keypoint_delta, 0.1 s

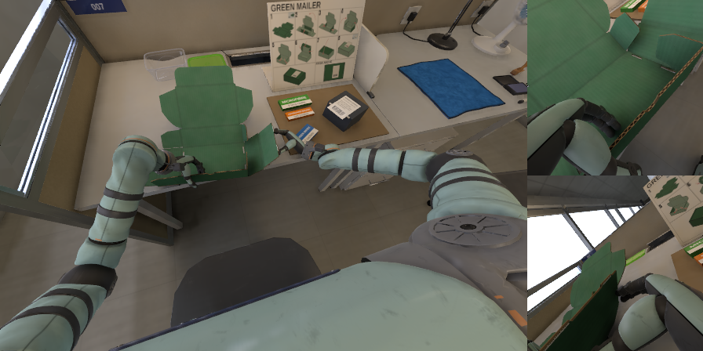R 49 487 374, -97 10 -23, -23 -3 97, 81, tips 13 -11 103, 17 89 104, 3 90 105. L -189 529 253, 33 88 -33, -11 -31 -94, 46, tips 13 -8 104, 18 -67 105, 4 -65 103. Base. Head -16 53. Camera 553, 4 89 45, 100 -5 0

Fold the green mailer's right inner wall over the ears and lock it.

R476502549510476486501523479t500500500i502503499m500500500 L499507500500496492501501500t500498500i500501500m499496502 B500500500
